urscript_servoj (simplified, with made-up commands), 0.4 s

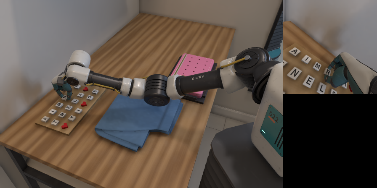R joints 54 32 55 9 -71 21, 618 -576 32, 0 -1 -100, 78 -62 1, 10, tips 15 28 124, 15 62 126, 6 43 71, -10 40 63, -21 39 57. Torso joints 259. Base. Camera 513 262 710, -21 -73 -65, -96 28 0
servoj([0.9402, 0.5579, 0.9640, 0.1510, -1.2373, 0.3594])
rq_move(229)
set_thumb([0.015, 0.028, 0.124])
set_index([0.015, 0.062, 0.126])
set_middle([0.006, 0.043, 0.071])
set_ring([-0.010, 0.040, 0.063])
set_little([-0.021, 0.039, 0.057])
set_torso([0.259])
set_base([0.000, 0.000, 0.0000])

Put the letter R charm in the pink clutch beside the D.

servoj([0.9537, 0.6123, 1.0924, 0.2270, -1.3706, 0.3024])
rq_move(255)
set_thumb([0.016, 0.039, 0.122])
set_index([0.017, 0.052, 0.123])
set_middle([0.006, 0.044, 0.066])
set_ring([-0.010, 0.041, 0.058])
set_little([-0.021, 0.040, 0.053])
